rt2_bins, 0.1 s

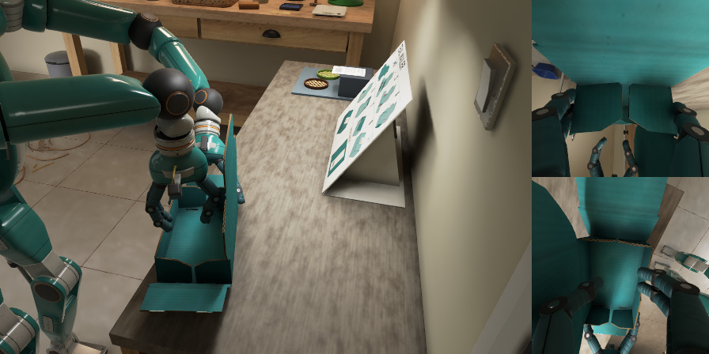R 582 -64 919, 0 4 -100, -92 -39 -2, 47, tips 0 -32 146, 12 31 147, -12 32 147. L 550 98 834, 22 -76 -62, 96 26 2, 126, tips 0 80 143, 12 -67 148, -12 -68 148. Base. Camera 837 -563 1383, -18 80 -57, 97 24 2

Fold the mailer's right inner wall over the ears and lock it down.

0 126 116 130 129 120 143 142 128 128 128 128 128 128 128 128 128 128 129 128 128 129 123 24 128 128 128 128 128 128 128 128 128 128 128 128
